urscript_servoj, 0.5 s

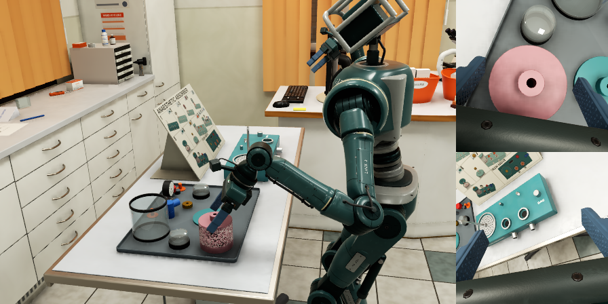R joints 19 68 50 140 -71 107 57, 287 -315 333, 67 32 -67, 4 -92 -39, 110. L joints -20 44 49 118 -130 88 8, 354 557 89, 55 20 -81, 34 -94 0, 104. Torso joints 425. Base. Camera -91 1487 659, 37 -86 -35, -93 -38 -4
servoj([0.3244, 1.1885, 0.8757, 2.4426, -1.2355, 1.8710, 1.0016]) # right
rq_move(0) # right
servoj([-0.3474, 0.7632, 0.8505, 2.0678, -2.2706, 1.5378, 0.1433]) # left
rq_move(14) # left
set_torso([0.425])
set_base([0.000, 0.000, 0.0000])

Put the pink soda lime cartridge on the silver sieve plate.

servoj([-0.3762, 0.7008, 0.8039, 2.0414, -2.3226, 1.4456, 0.1091]) # left
set_base([0.000, 0.000, -0.0001])
